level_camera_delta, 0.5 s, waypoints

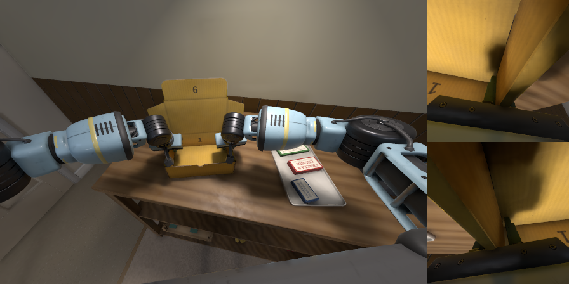R 67 463 425, 3 90 44, -99 8 -10, 30. L -176 462 406, -5 90 43, -100 -1 -9, 9. Base. Head -7 46. Camera 483, 0 71 70, 100 0 0

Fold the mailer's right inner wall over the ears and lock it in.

R498462499498499509504 L500467497497500499527 B500500500
